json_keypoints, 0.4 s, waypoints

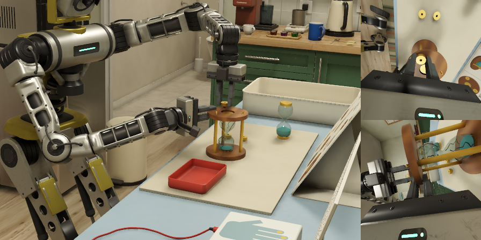R 502 130 939, 31 95 0, 0 0 -100, 12. L 522 175 964, 0 0 -100, 99 15 0, 24. Base. Camera 1401 -1405 1451, -53 80 -29, 83 56 3
{"right": {"points": [464.7, 16.0, 939.5, 501.8, 130.1, 955.4, 501.8, 130.1, 923.6]}, "left": {"points": [522.3, 174.9, 1084.5, 543.5, 178.6, 964.4, 500.2, 171.8, 964.6]}, "base": [0.0, 0.0, 0.000]}

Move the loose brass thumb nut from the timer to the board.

{"right": {"points": [464.8, 16.0, 939.5, 501.9, 130.1, 949.6, 501.9, 130.1, 929.5]}, "left": {"points": [522.2, 175.1, 1088.7, 530.4, 180.8, 968.7, 513.2, 169.8, 968.7]}, "base": [-0.2, 0.0, 0.000]}
